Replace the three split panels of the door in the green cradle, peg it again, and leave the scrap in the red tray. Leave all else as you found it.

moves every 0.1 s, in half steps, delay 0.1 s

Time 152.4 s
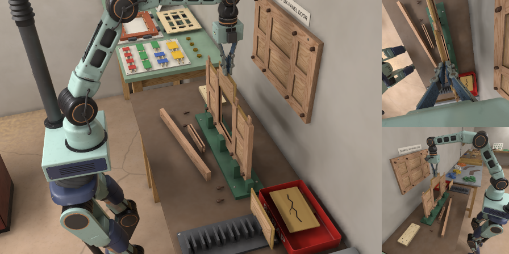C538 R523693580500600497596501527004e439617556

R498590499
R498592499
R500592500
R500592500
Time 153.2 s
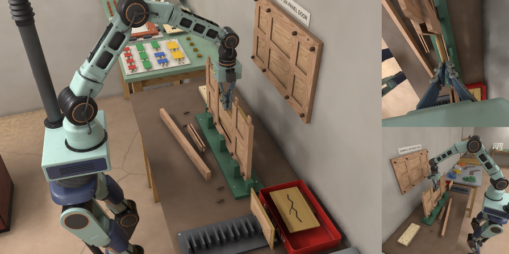C538 R523732580500600497596501527004e447624561

R498532499500500500518e507512511
R498516499
hold
hold
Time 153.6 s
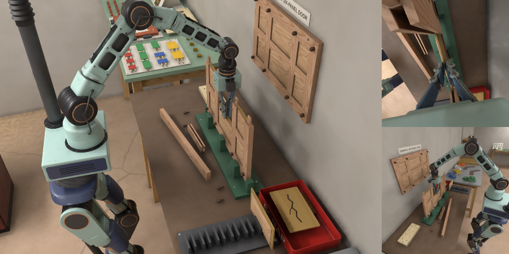C538 R523740580500600497596501527012e449627563

hold
hold
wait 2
R500482500
R496464502500500500514
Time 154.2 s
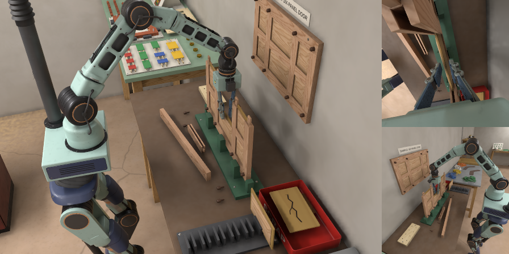C538 R523740580500600497596501527024e449627563

R480448509
R459448518500498500500
R435466529
R418496536500496500500
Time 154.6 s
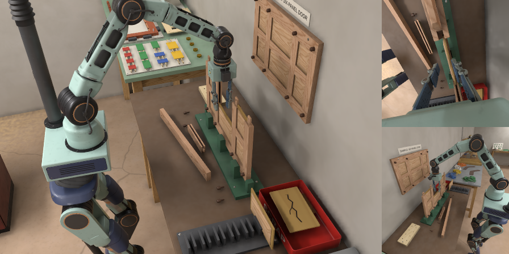C538 R517729583501600498596500528038e443621562

R417530538
R424556539499496502500
R438576534499494502500
R452586530500494500500
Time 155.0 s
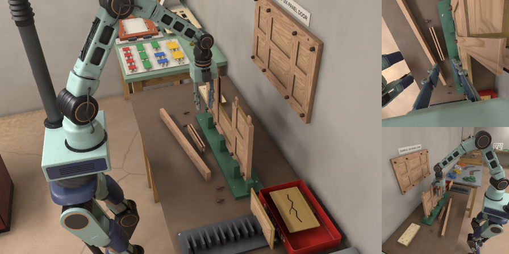C538 R500737591501600497595500531038e434617563

R463596526502494501500e517530540
R473598524502496501500
R482598519500496500500
R486594514
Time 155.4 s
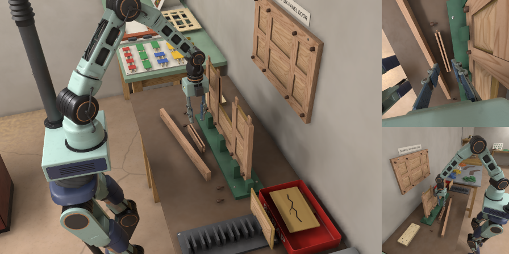C538 R493758597500600497594501534038e438623571

R492570506
R497546503
R499522502
hold
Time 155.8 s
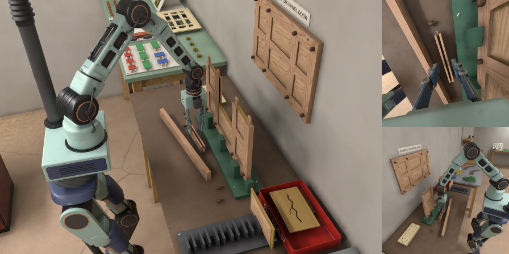C538 R491772598500600497594501535038e444631577

R500500500
hold
R500502500
R501510498
R501522498
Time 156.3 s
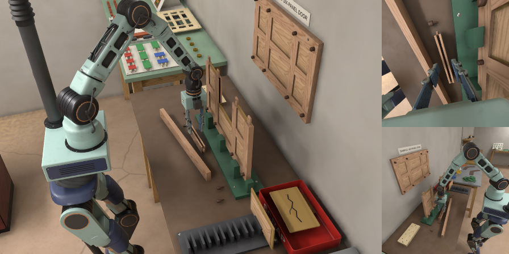C538 R491773599500600498594500535038e445632577

R503532500500498500500
R502536501
R500532500
R500522500
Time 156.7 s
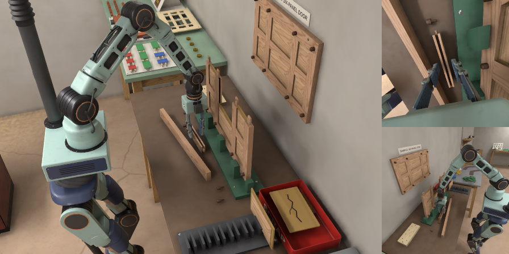C538 R491779599500600498593501536038e448636579

R500512500
hold
hold
R500500500501500498462
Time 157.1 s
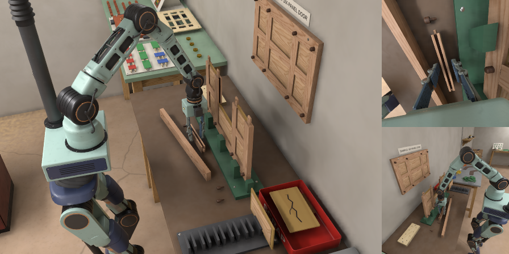C538 R491782599500600498593500536038e449638579

hold
hold
hold
hold
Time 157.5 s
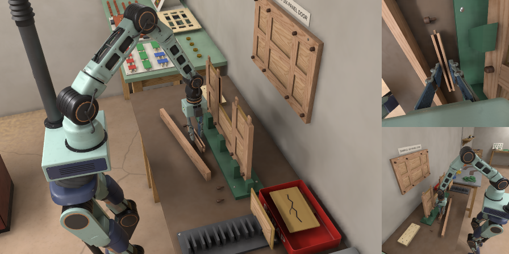C538 R492782599501600498593500536018e449638579

hold
hold
hold
R500482500
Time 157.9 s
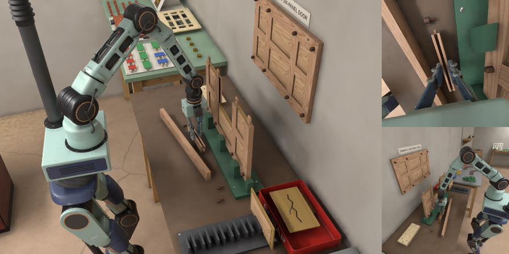C538 R492782599501600498593500536018e449638579

R500458500
R501430498e469458485
R503410497e459448477
R505398497499502502500e457444470
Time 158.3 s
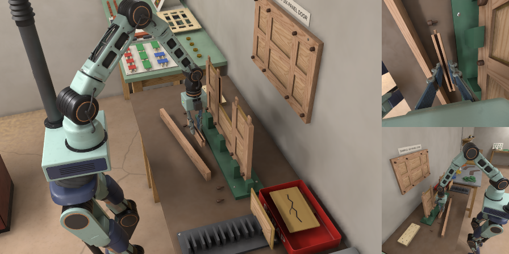C538 R492771598501600498593499536018e445632577

R507394495e457448467
R509392495499504502500e457452464
R509394495e461458463
R514392493500504500500e462462464
